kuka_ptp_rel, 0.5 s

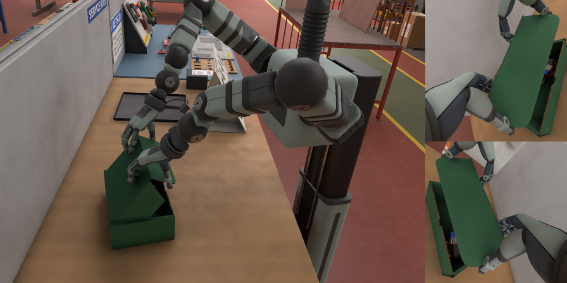R joints 130 19 44 112 29 9 -30, 514 -43 180, 3 2 -100, 87 49 3, 78, tips 3 -6 103, 18 85 105, 3 82 106, -11 81 102. L joints 132 34 42 118 32 11 -38, 510 128 179, 3 -1 -100, -91 42 -3, 81, tips 2 10 102, 17 -84 106, 3 -83 105, -10 -82 102. Torso joints 785. Base. Camera 606 914 747, -26 -83 -49, -96 27 7

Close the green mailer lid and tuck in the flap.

R: PTP_REL {A1 0.06, A2 0.15, A3 -0.03, A4 0.20, A5 0.01, A6 0.08, A7 -0.01}
R: GRIP(64.3)
R: SET_thumb({thumb_x -2.8, thumb_y -8.4, thumb_z -2.4})
R: SET_index({index_x 0.6, index_y 2.6, index_z -0.9})
R: SET_middle({middle_x 0.0, middle_y -0.9, middle_z 0.0})
R: SET_ring({ring_x 0.0, ring_y -1.8, ring_z 0.0})
L: PTP_REL {A1 -0.02, A2 -0.28, A3 0.07, A4 -0.17, A5 0.21, A6 -0.07, A7 0.49}
L: GRIP(60.3)
L: SET_thumb({thumb_x -7.2, thumb_y 1.1, thumb_z 0.1})
L: SET_index({index_x 0.4, index_y 2.1, index_z 0.7})
L: SET_middle({middle_x 0.1, middle_y 1.6, middle_z 0.1})
L: SET_ring({ring_x 0.1, ring_y 1.9, ring_z 0.0})
